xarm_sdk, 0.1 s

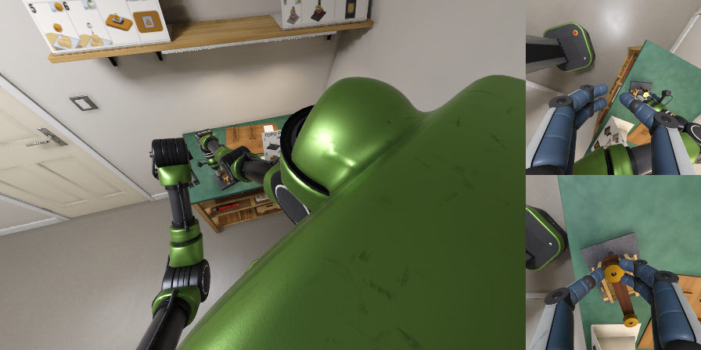R 619 -357 961, 5 -4 -100, 85 -51 7, 19, tips 0 -20 145, 12 16 146, -12 16 146. L 499 -176 1243, -1 0 -100, 94 -33 -1, 16, tips 0 17 146, 12 -16 146, -12 -16 147. Base. Head -54 57. Camera 77 -59 1814, 32 -43 -84, -81 -59 0
right.set_servo_cartesian([618.5, -356.9, 961.1, 176.2, 0.2, 58.9])
right.set_gripper_position(126)
right.move_thumb(0.0, -19.6, 144.7)
right.move_index(11.5, 16.3, 146.1)
right.move_middle(-11.5, 16.3, 145.8)
left.set_servo_cartesian([499.0, -175.9, 1242.6, -179.5, 0.1, 70.7])
left.set_gripper_position(111)
left.move_thumb(0.0, 17.5, 145.9)
left.move_index(11.5, -16.0, 146.4)
left.move_middle(-11.5, -16.2, 146.6)
base.move(0.0, 0.0, 0.0)
head.move(-53.6, 57.4)

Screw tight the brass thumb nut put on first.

right.set_servo_cartesian([619.1, -355.2, 961.5, 176.5, -0.4, 30.9])
right.set_gripper_position(24)
right.move_thumb(0.0, -8.1, 140.7)
right.move_index(11.5, 6.9, 142.7)
right.move_middle(-11.5, 7.6, 142.9)
left.set_servo_cartesian([498.8, -175.6, 1242.7, -179.6, 0.2, 70.7])
left.set_gripper_position(115)
left.move_thumb(0.0, 16.7, 145.9)
left.move_index(11.5, -16.3, 146.5)
left.move_middle(-11.5, -16.5, 146.6)
base.move(0.1, -0.1, 0.0)
